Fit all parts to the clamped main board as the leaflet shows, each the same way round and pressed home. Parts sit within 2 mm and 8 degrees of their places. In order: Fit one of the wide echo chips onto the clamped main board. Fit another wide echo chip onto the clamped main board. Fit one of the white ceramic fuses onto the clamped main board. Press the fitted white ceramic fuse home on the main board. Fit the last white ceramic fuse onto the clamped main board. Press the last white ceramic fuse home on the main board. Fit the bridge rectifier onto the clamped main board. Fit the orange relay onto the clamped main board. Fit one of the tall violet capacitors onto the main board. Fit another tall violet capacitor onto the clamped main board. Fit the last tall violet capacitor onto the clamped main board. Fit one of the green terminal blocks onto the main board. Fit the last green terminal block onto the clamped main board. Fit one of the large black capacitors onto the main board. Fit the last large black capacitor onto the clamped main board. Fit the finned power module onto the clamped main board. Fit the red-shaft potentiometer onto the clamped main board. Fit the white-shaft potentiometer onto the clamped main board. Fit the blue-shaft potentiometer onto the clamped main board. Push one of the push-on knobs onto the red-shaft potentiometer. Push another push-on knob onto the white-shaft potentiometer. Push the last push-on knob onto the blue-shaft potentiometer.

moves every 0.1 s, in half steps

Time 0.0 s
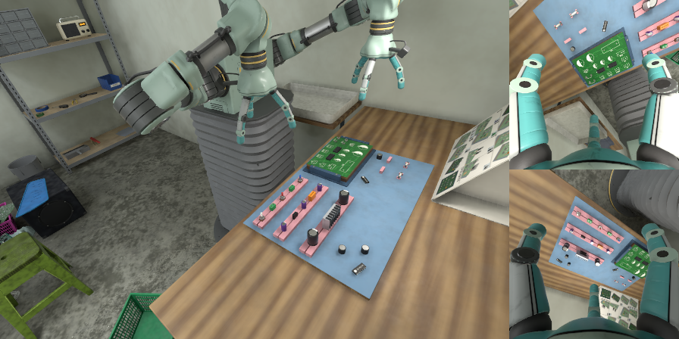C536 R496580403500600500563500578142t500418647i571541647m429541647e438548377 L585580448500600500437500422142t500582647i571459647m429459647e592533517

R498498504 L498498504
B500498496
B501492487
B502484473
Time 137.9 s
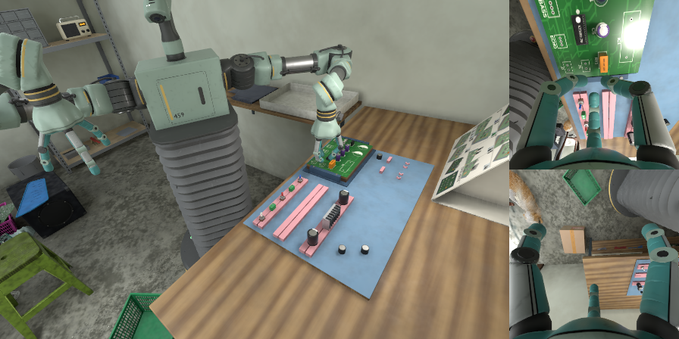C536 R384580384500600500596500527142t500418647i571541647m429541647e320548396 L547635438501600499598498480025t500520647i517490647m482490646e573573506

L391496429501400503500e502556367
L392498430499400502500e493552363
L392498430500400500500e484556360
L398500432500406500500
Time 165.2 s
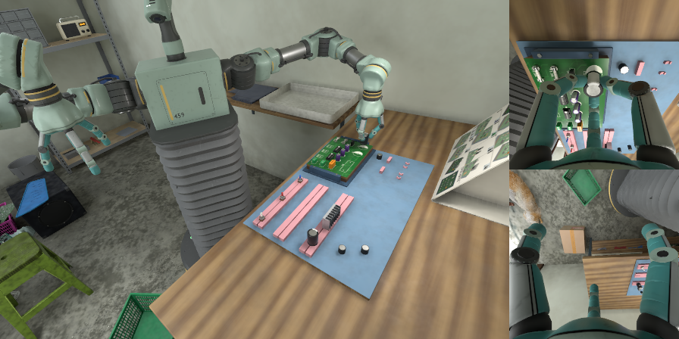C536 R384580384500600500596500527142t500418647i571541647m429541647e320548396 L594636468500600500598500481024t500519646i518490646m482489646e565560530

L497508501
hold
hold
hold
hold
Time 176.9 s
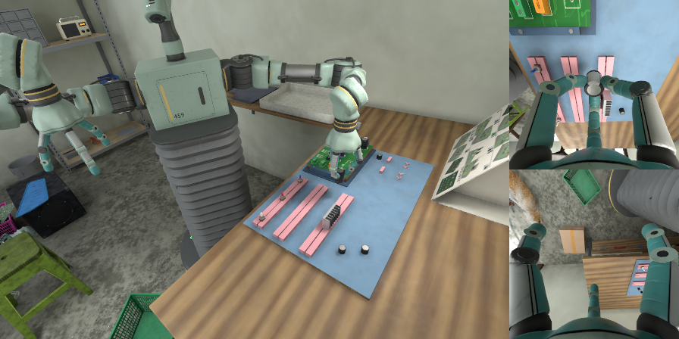C536 R384580384500600500596500527142t500418647i571541647m429541647e320548396 L555629410500600499598500480024t500520646i518490646m483490646e572576479

L585498636
L585498636
L584496638
L583498635
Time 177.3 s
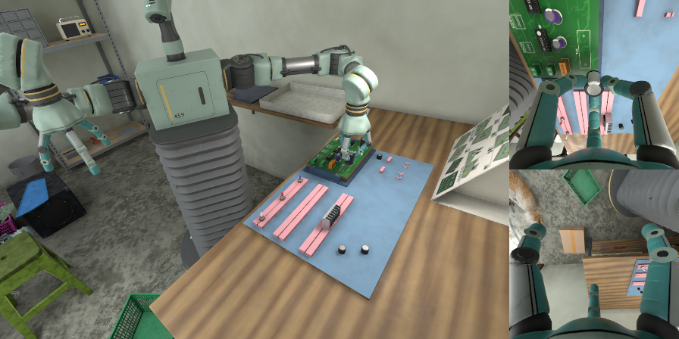C536 R384580384500600500596500527142t500418647i571541647m429541647e320548396 L569629432500600500598500480024t500520646i518490646m483490646e573572503

L579498629
L572502616
L562508601
L546520577
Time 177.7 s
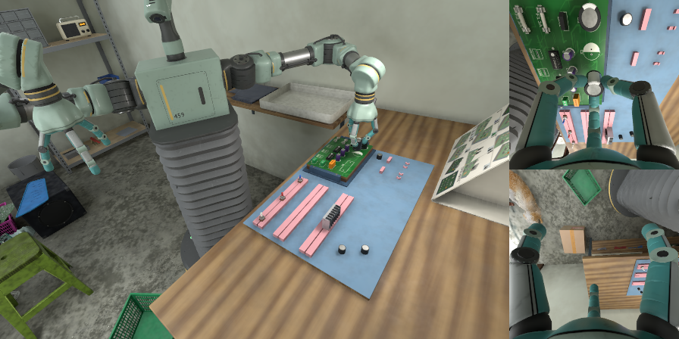C536 R384580384500600500596500527142t500418647i571541647m429541647e320548396 L582629452499600500598501480024t500520646i518490646m483490646e569566521

L526534547
L511538522
L501532507
L499520502
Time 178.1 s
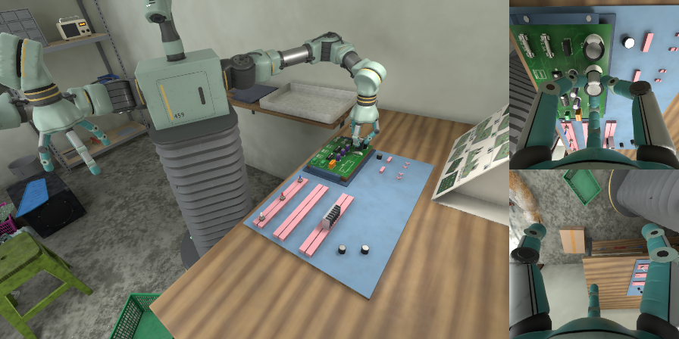C536 R384580384500600500596500527142t500418647i571541647m429541647e320548396 L586635458499600500598501480024t500520646i518490646m483490646e568564525

L499510502
hold
hold
L497498501
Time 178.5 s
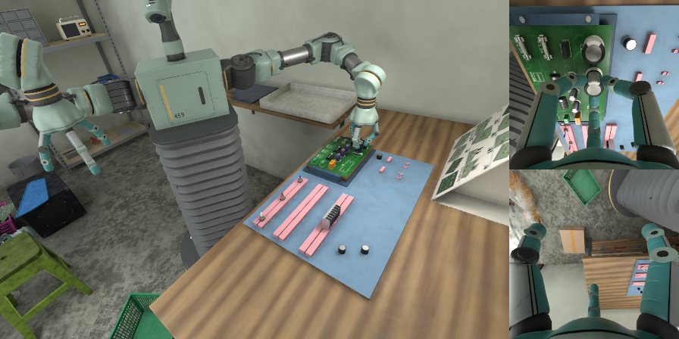C536 R384580384500600500596500527142t500418647i571541647m429541647e320548396 L586637458500600500598500480024t500520646i518490646m483490646e568564525

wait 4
L496496500
hold
L496496500
hold
hold
hold
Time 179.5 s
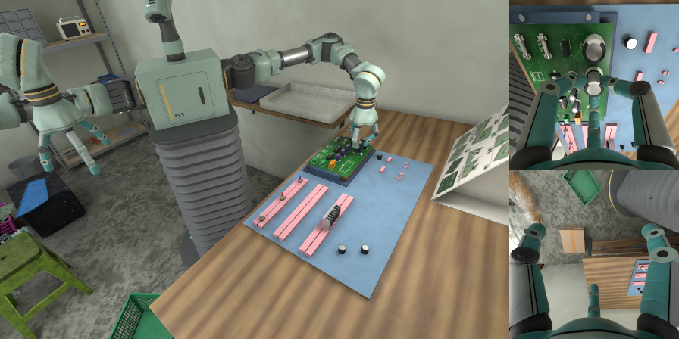C536 R384580384500600500596500527142t500418647i571541647m429541647e320548396 L585637458500600500598500480024t500520646i518490646m483490646e568564525

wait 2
L497500501
L498502499499498497500
L497504501
L497504501
L497506501
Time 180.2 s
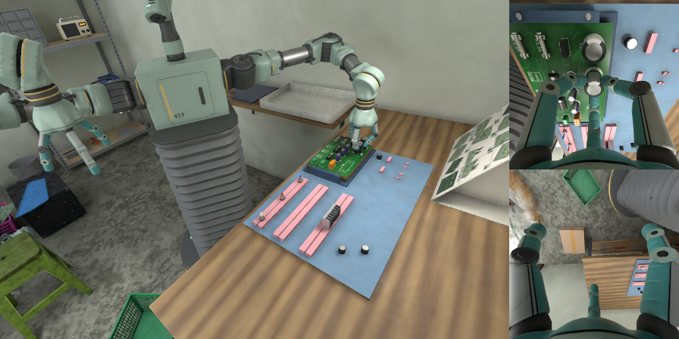C536 R384580384500600500596500527142t500418647i571541647m429541647e320548396 L585638458500600500598499481024t500520646i518490646m483490646e568565525

L497506501
L497506501
hold
hold
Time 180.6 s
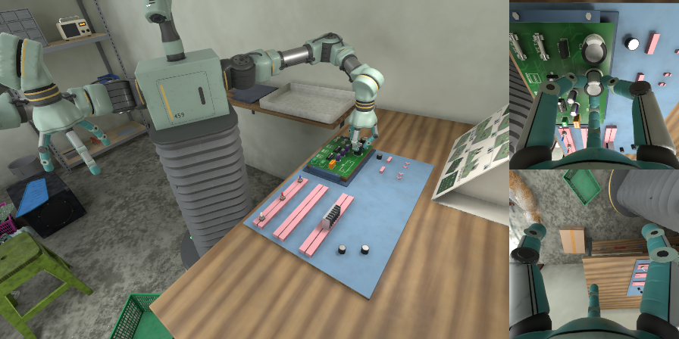C536 R384580384500600500596500527142t500418647i571541647m429541647e320548396 L585640458501600499598499481024t500520646i518490646m483490646e568565525

hold
L499502502
L499508502
L497514501t500488495i486508493
L497518501t500486494i484509492m517510492
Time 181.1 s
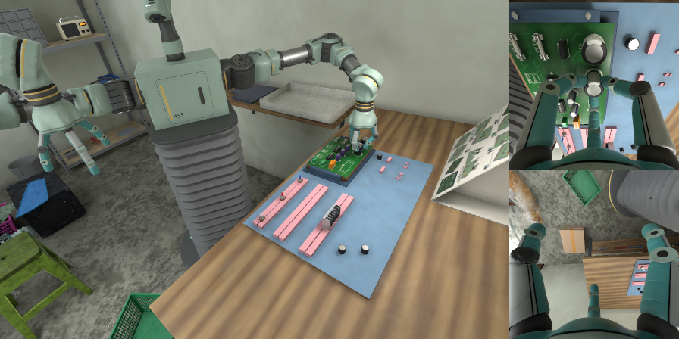C536 R384580384500600500596500527142t500418647i571541647m429541647e320548396 L585640457501600499598499481024t500520646i518490645m483490646e568565525

Lt500485492i482510490m518511490
Lt500484492m519512489
Lt500485493i481510490m520512489
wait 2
L499508502t500492497i490505496m511506495
L499502502t500499500i499500500m501500500
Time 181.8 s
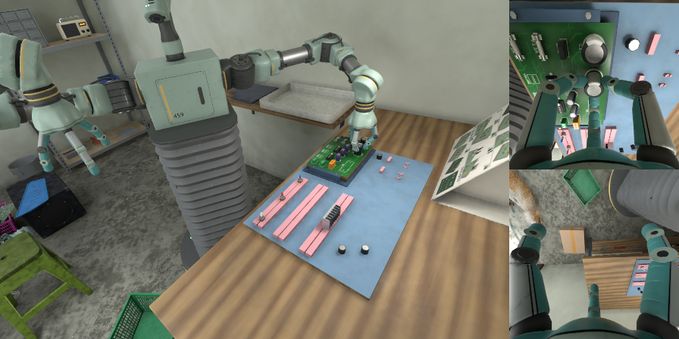C536 R383580384500600500596500527142t500418647i571541647m429541647e320548396 L585640457501600499598499482024t500520646i518491645m483490646e568565524

L499500502t500501500i501499500m499499500
L497498501t500503500i502499500m498499500
L497496501t500504500i503499500m497499500
L497490501t500508500i507496500m492496500
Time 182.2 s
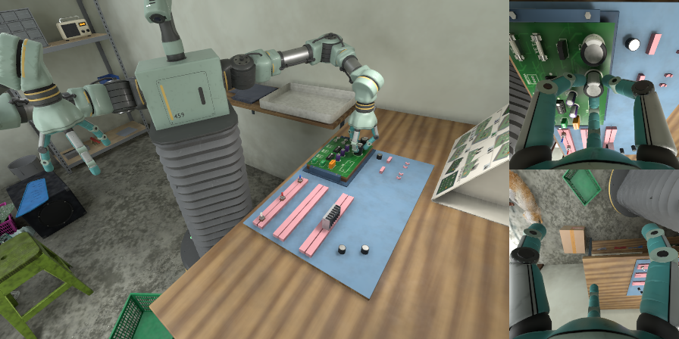C536 R384580384500600500596500527142t500418647i571541647m429541647e320548396 L585641457500600500598499481030t500523646i521489646m481489646e568565524

L497482503t500512500i511493500m489493500
L496472500i508494501
L488456487500504500500
L478444465500508500500
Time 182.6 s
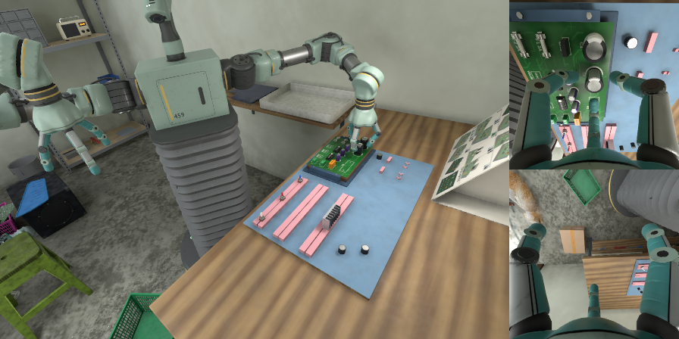C536 R384580384500600500596500527142t500418647i571541647m429541647e320548396 L585637457501600499598499481053t500535646i530483646m470482646e568564525

L456446432500514500500m499500500
L439456402500520500500
L424472380500524500500i501500500
L417484369500526500500
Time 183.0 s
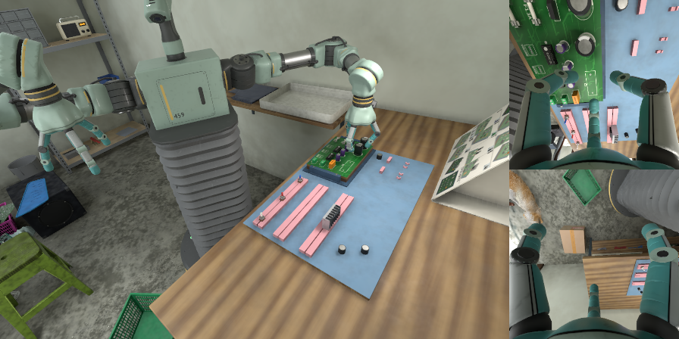C536 R384580384500600500596500527142t500418647i571541647m429541647e320548396 L577630443501600499596499471054t500535646i530482646m470482646e571568514

L414492366502526501500e519544359
L414494366500526500500e508536348
L414494366500526500500
L414496366500528500500
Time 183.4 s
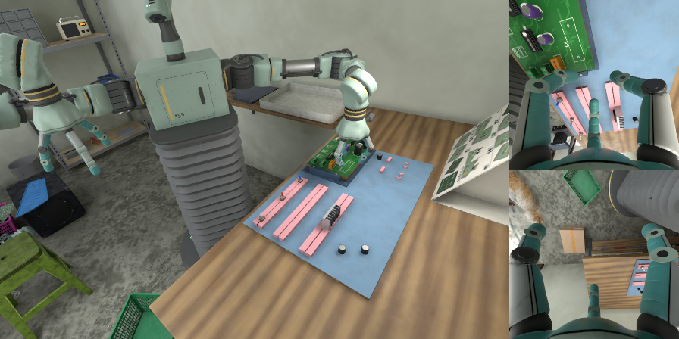C536 R384580384500600500596500527142t500418647i571541647m429541647e320548396 L563629421500600500591500458055t500535646i531482646m470482646e573575491

L413498365500528500500
L414498366500528500500
L417498371498526499500
L422500380498524499500
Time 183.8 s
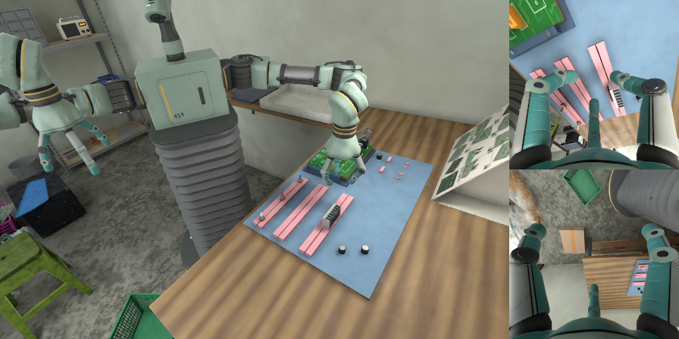C536 R384580384500600500596500527142t500418647i571541647m429541647e320548396 L549629399500600500583500444055t500535646i531482646m470482646e569578466

L431506394498520499500
L443512412500518500500
L461528441
L480538470
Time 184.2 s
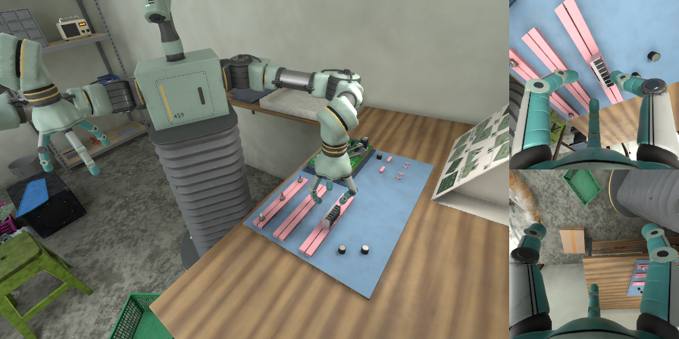C536 R384580384500600500596500527142t500418647i571541647m429541647e320548396 L539631383500600501576500435055t500535646i531482646m470482646e561579449

L493538491
L498528499
L499514502
L499508502
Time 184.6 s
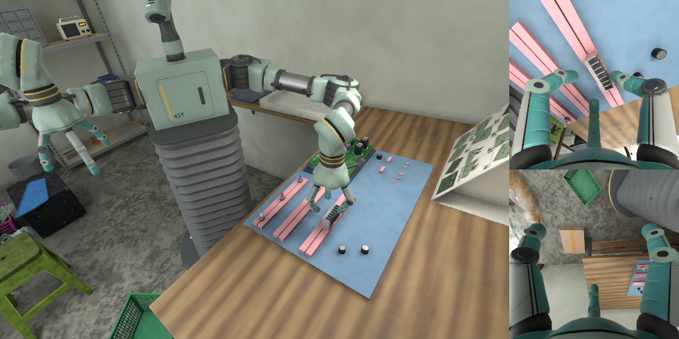C536 R384580384500600500596500527142t500418647i571541647m429541647e320548396 L538637381500600501576500435055t500535646i531482646m470482646e560582448

hold
hold
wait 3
L500498504
L502498505
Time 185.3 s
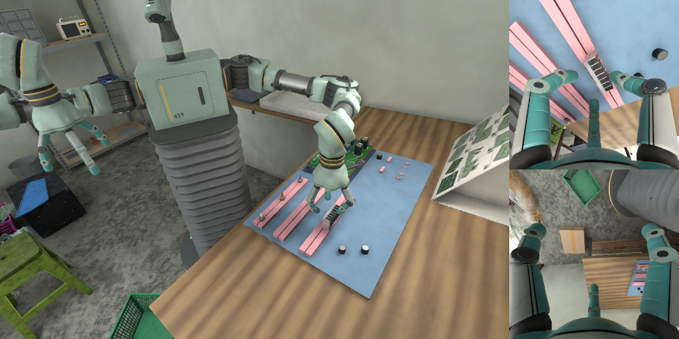C536 R384580384500600500596500527142t500418647i571541647m429541647e320548396 L538637381500600500576500435055t500535646i531482646m470482646e560582448

hold
hold
hold
L499506502
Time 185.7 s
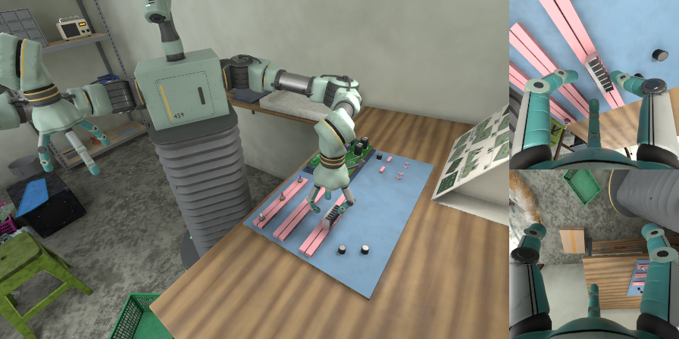C536 R384580384500600500596500527142t500418647i571541647m429541647e320548396 L538637382500600500576500435055t500535646i531482646m470482646e561582449

L499518502
L501534503
L501542503500502500500
L500538504
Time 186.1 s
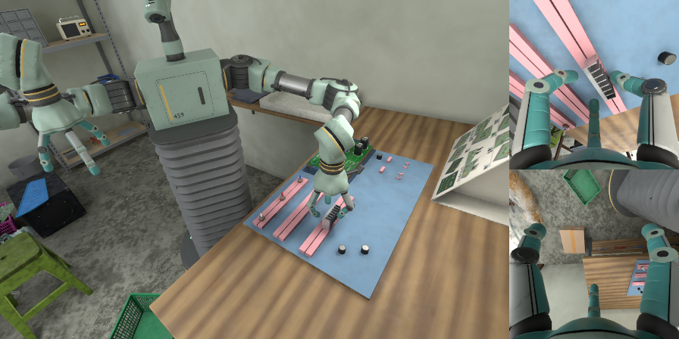C536 R384580384500600500596500527142t500418647i571541647m429541647e320548396 L539643382500600500576500434055t500535646i531482646m470482646e560585449

L501528503
hold
L499506502
hold
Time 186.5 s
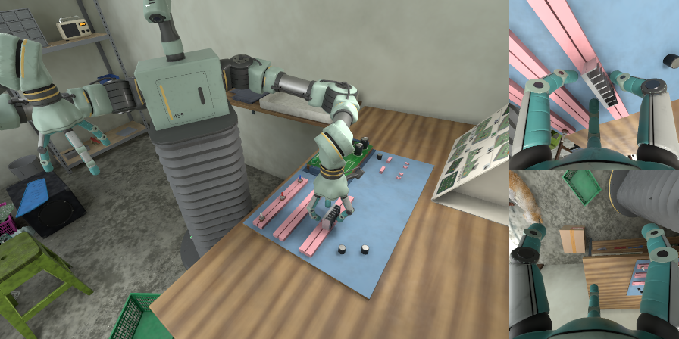C536 R384580384500600500596500527142t500418647i571541647m429541647e320548396 L539646382500600500575500434055t500535646i531482646m470482646e560587449

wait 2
Lt500497500i496502500m503502500
Lt500496500m504502500
Li496502500
Lt500496500i496502500m503502500
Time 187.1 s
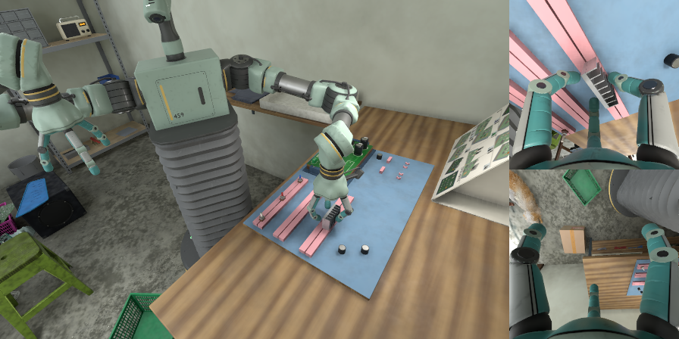C536 R384580384500600500596500527142t500418647i571541647m429541647e320548396 L539646382500600500575500434047t500532646i528484646m473484646e560587449

Li496502500m503502500
Lt500496500i496502500m503502500
Lt500496500i496502500m503502500
Lt500499500i496502500m503502500
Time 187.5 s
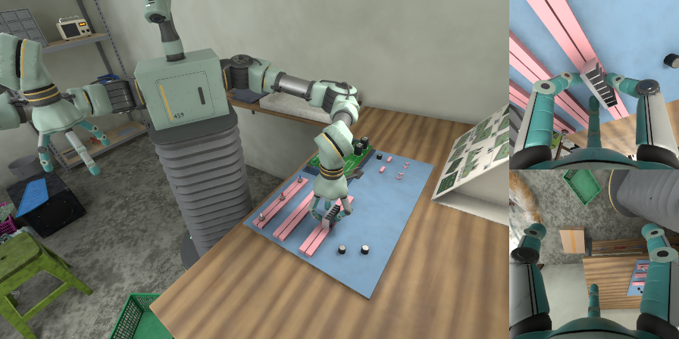C536 R384580384500600500596500527142t500418647i571541647m429541647e320548396 L539646382500600500575500434039t500528646i523487646m476486646e560587449

Lt500502500i496502500m503502500
Li501500500m504502500
Li501500500m504502500
Lm504502500
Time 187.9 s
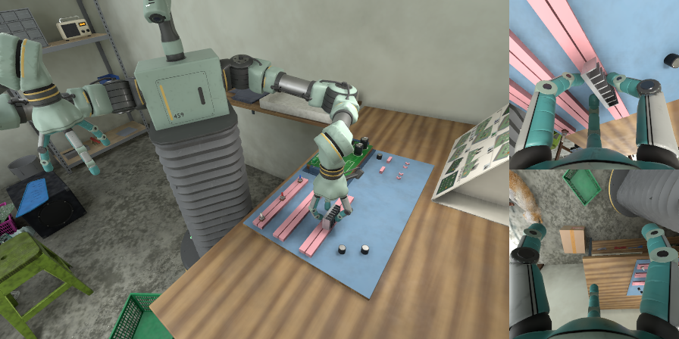C536 R384580384500600500596500527142t500418647i571541647m429541647e320548396 L539646382500600500575500434037t500530646i522487647m480488646e560587449

Lm504503500
Lt500498500i496502499m503502499
Lt500492497i488506495m510506495
Lt500486495i482510491m516510490
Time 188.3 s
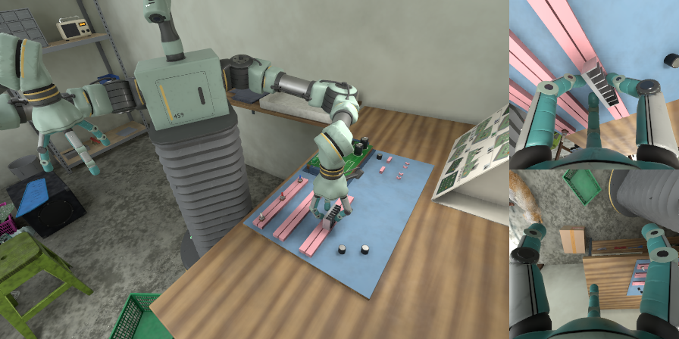C536 R384580384500600500596500527142t500418647i571541647m429541647e320548396 L539646382500600500575500434028t500528646i516489645m485489645e560587449

L501496503t500484494i483511491m517511490
L499486502t500483493i490510494m512511492
L500474504t500484494i491509494m510510494
L503454510m508510494
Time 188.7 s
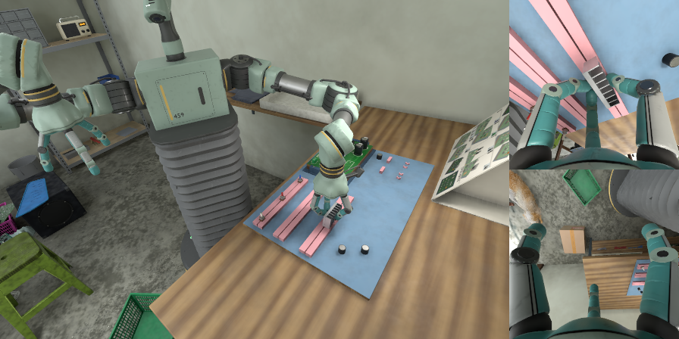C536 R384580384500600500596500527142t500418647i571541647m429541647e320548396 L539644382500600500575500434019t500528646i509491642m493491642e560586449

L509436521
L522428548498500499500
L537430578
L553448608499500497500
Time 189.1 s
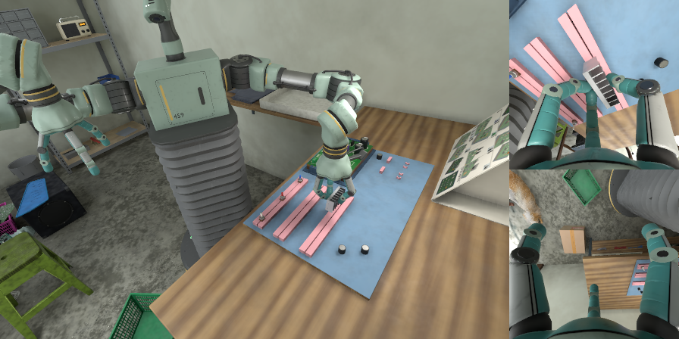C536 R384580384500600500596500527142t500418647i571541647m429541647e320548396 L543634390501600499575499434019t500528646i508491642m493491642e564581455

L561464626499500497500
L566482635499500497500
L567492638497500497500
L565496637i494509495m507511494
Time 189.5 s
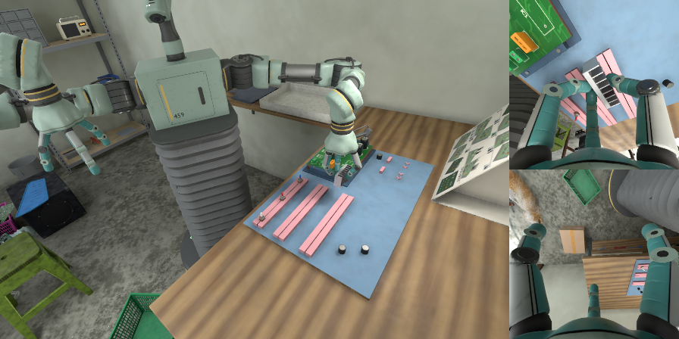C536 R384580384500600500596500527142t500418647i571541647m429541647e320548396 L554631411502600498575497434019t500528646i508491642m493491642e572577477

L564498634
L560498628499500497500
L558502618
L548508604499500497500
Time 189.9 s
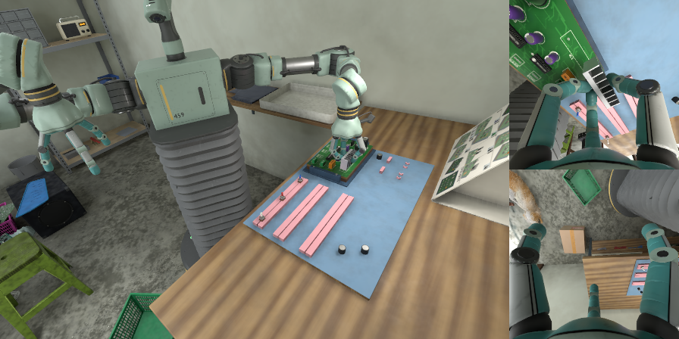C536 R384580384500600500596500527142t500418647i571541647m429541647e320548396 L564631432504600497575495434019t500528646i508491642m493491642e573572501

L539516585
L525528556
L512536529i494510495m506512494
L503534510
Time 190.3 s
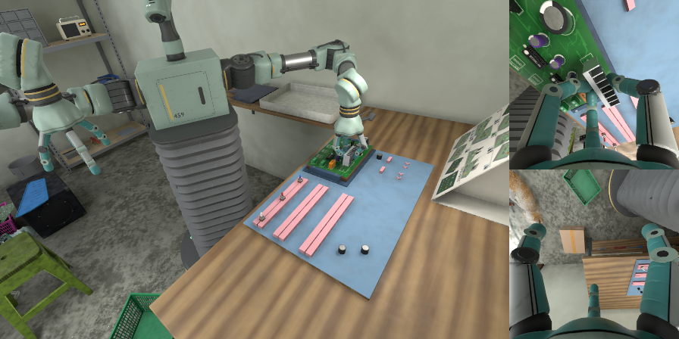C536 R384580384500600500596500527142t500418647i571541647m429541647e320548396 L569636441504600497575495434019t500528646i508491642m493491642e572569512

L499524502
L497514501
hold
hold
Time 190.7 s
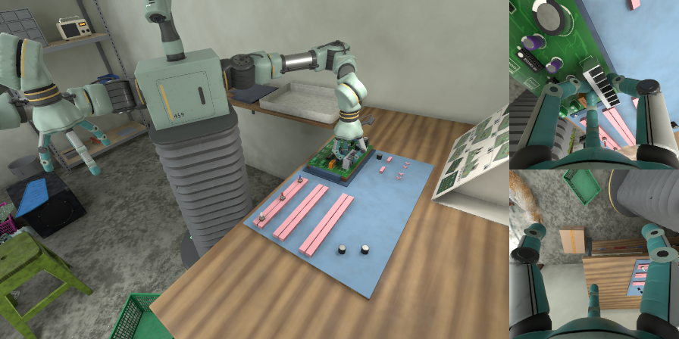C536 R384580384500600500596500527142t500418647i571541647m429541647e320548396 L569639441504600497575495434019t500528646i508491642m493491642e572570512

hold
Li495510496m506512494
L499498502498500499500
hold
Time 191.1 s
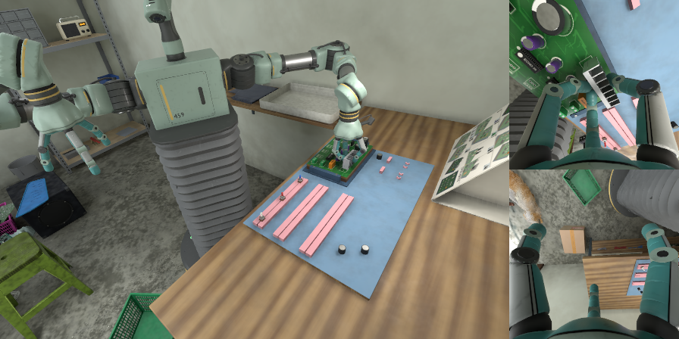C536 R384580384500600500596500527142t500418647i571541647m429541647e320548396 L569639440504600497575495434019t500528646i508491642m493491642e572570512

hold
L497496501
Lt500483494i496511495m505513494
hold
hold
